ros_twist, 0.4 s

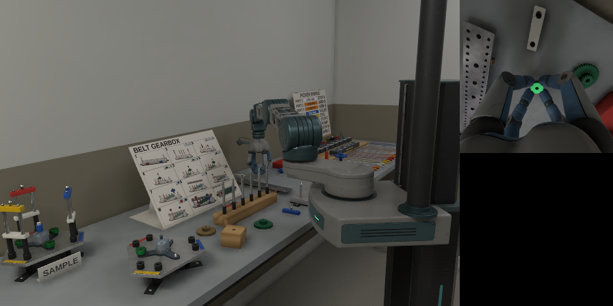R 275 -649 37, 0 0 -100, -89 -46 0, 20, tips 0 -19 158, 20 0 157, 0 21 158, -19 0 158. Base. Camera 401 1010 492, 1 -98 -22, -100 0 -4

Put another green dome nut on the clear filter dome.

twist: {linear: {x: 0.018, y: 0.042, z: 0.184}, angular: {x: 0.00, y: 0.00, z: 0.00}}
gripper: {position: 0.005}
thumb: {thumb_x: 0.000, thumb_y: 0.000, thumb_z: 0.000}
index: {index_x: 0.000, index_y: 0.000, index_z: 0.000}
middle: {middle_x: 0.000, middle_y: 0.000, middle_z: 0.000}
ring: {ring_x: 0.000, ring_y: 0.000, ring_z: 0.000}
cmd_vel: {linear: {x: 0.000, y: 0.000}, angular: {z: 0.000}}
